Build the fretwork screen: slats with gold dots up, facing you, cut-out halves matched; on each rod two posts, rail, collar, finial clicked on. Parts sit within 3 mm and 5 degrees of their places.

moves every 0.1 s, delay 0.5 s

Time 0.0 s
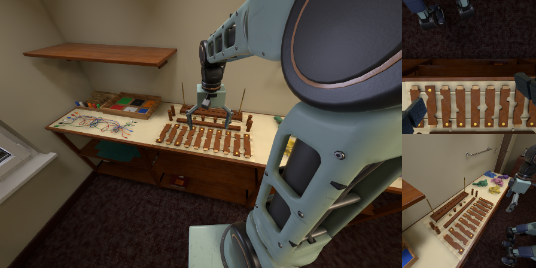C545 R503600355500600500400500495138e524506273

hold
R500498500
R500492500e500492500
R500484500e500483500
R500478500e500479500
R500474500e500479499
R500476500e500479499
R500479500e500479500
R500480500e500479500
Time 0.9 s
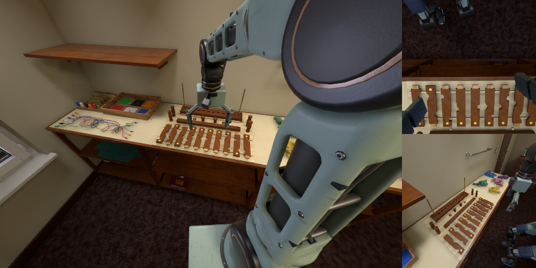C545 R503599355500600500400500495138e524506273

R500480500e500480500
R500481500e500480501
R500481500e500480500
R500481500e500480500
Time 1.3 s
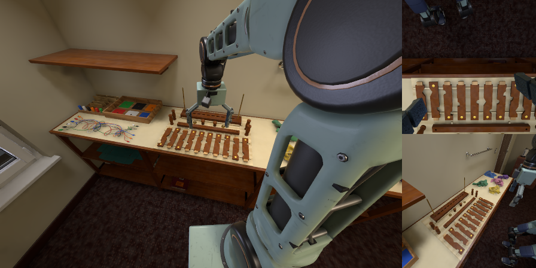C545 R503598355500600500400500495138e524507272

R499485500e500481501
R500492500e500486502
hold
hold
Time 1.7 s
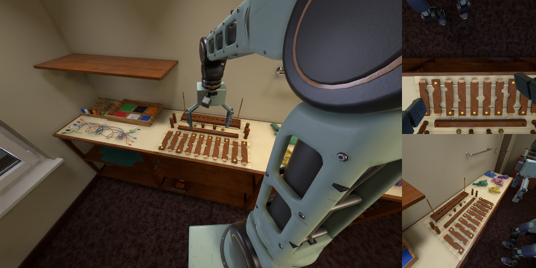C545 R504598355500600500400500495138e524507272

hold
hold
hold
B502502499
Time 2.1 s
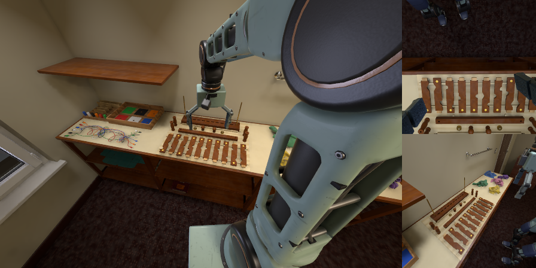C545 R503600355500600500400500495138e524506273

B506506496
B511511491
B516517487
B521522484
B526526481
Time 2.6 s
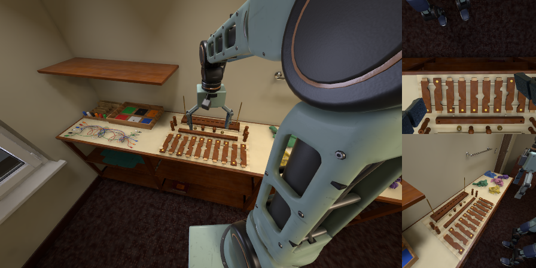C545 R503600355500600500400500495138e524506273

B529529478
B532532476
B534534475
B535535474
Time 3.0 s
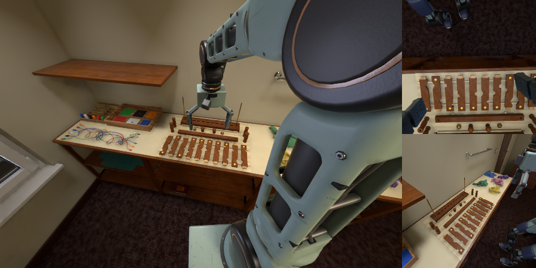C545 R503600355500600500400500495138e524506273

B534534474
B534534474
R500500500 B533533475
B531531477
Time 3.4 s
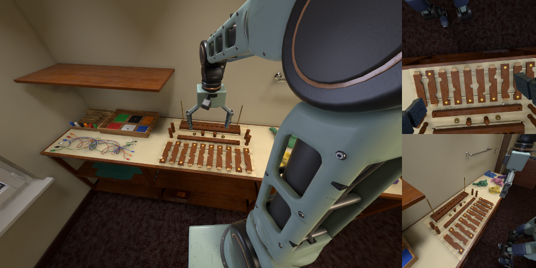C545 R503600355500600500400500495138e524506273

B527527480
B523523483
B519519486
B514514489
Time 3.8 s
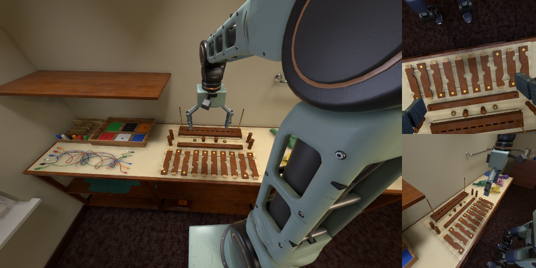C545 R503600355500600500400500495138e522506275

B508509493
B504504497
hold
hold
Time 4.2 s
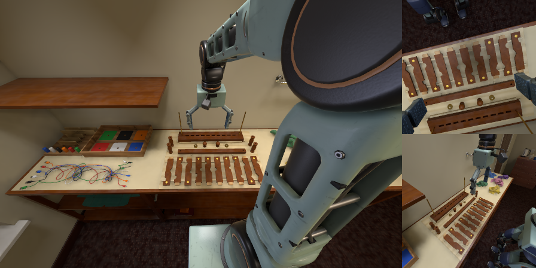C545 R503600355500600500400500495138e523506274

hold
hold
hold
hold
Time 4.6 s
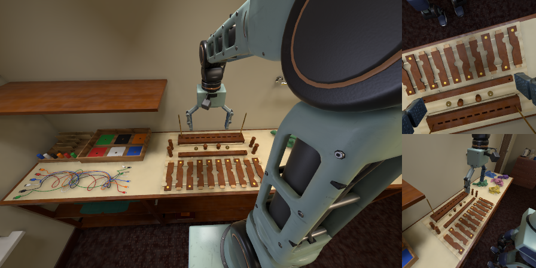C545 R503600355500600500400500495138e524506273

R499502500500502501500
R496506501500505503500
R493510502500508506500
R490513504500512508500
R489515505499516510500
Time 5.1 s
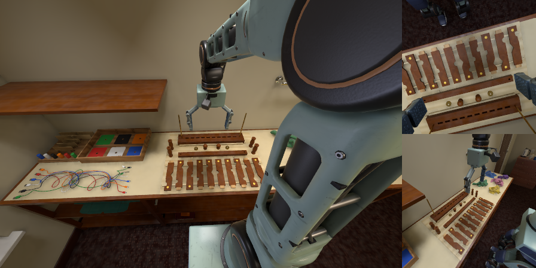C545 R503600355500600500400500495138e524506273

R487518507499520512500
R487521510499525513500
R489522513499530514500
R492522517499534515500
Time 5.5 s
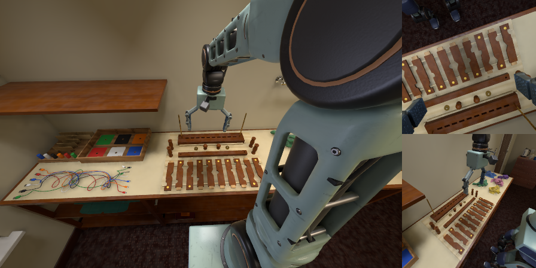C545 R500604356492600501401492508138e524507274

R498523522498539516500
R506524526498544516500
R516527529497547515500
R528530531497550513500
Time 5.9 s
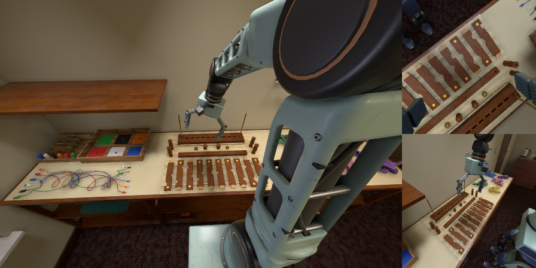C545 R495612360476597504410477538138e524507277

R540535533498553511500e508507521
R551540532498553507500e512510526
R558544530499550503500e515514532
R555545527500542498500e518519536
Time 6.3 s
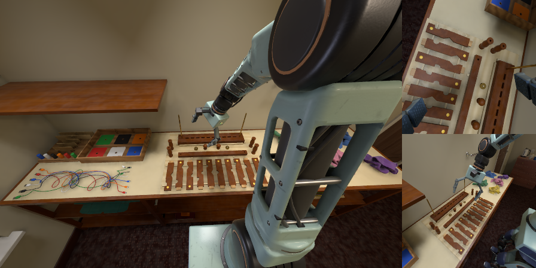C545 R497624372460589523465462586138e525509285

R548546522499535495500e523523538
R539542517498528494500e528527537
R532538512496524494500e534529534
R527536504494523495500e539532530
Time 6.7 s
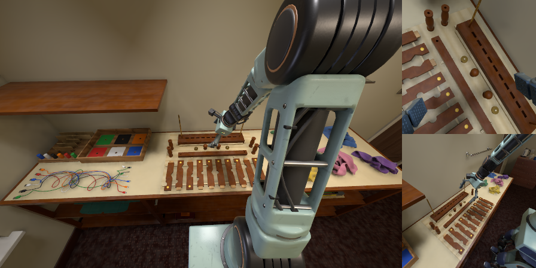C545 R518641386477586546540465585138e530514297

R522534495492523497500e541534524
R517529487490522498500e541534518
R513524479488522500500e542535513
R508518475486520502500e540533508
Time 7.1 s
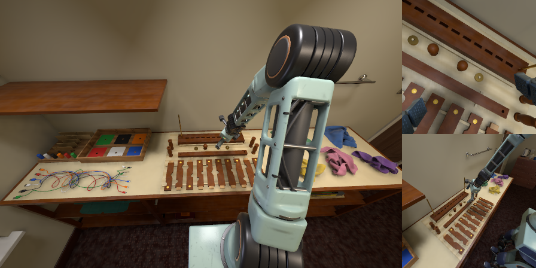C545 R536661394506588546572464559138e542526313

R503513473485517504500e538532504
R500507472485516506500e537531499
R498501473486514506500e534529496
R496497475486512507500e530527495
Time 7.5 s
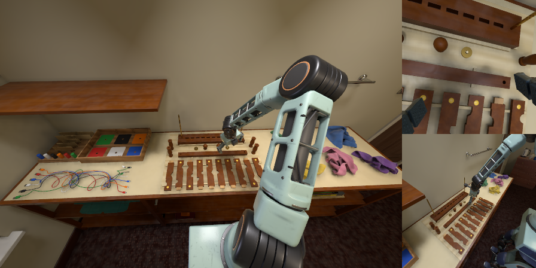C545 R544674388521594527588470536138e560541321

R495494478487510507500e525524494
R495493482489508507500e522521493
R496492485491506506500e517517494
R497492488493504505500e513513495
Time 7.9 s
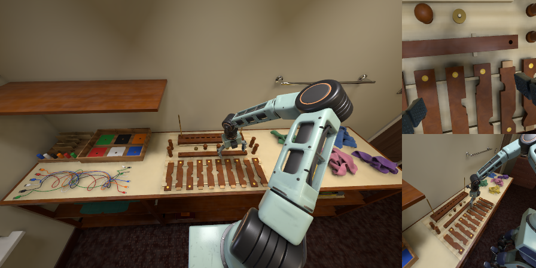C545 R545678378518598504596482520138e572551322

R498494492495503504500e509510496
R499497496497502502500e505506498
hold
hold
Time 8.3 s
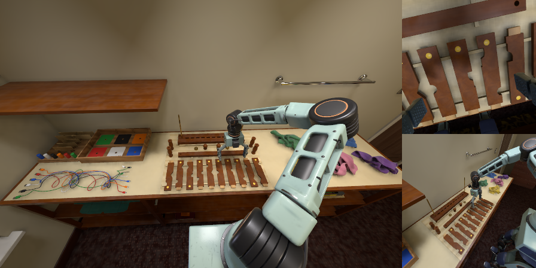C545 R543674368506598483600496507138e586563319

R500500500
hold
R500501501500500500460
R499505510500500501460
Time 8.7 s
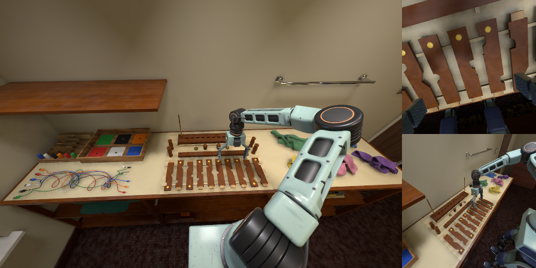C545 R542673366501598478600500504138e588566317

R499511521500500501460
R499517531500501500460
R498520537501501500460
R498522537501500500460
R499523533501500500466
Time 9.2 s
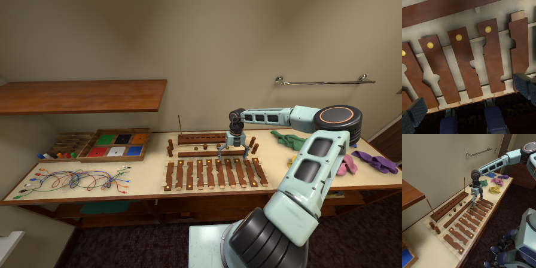C545 R542673368501598478600500504128e588567319

R500522522
R500521510
R500513503
hold
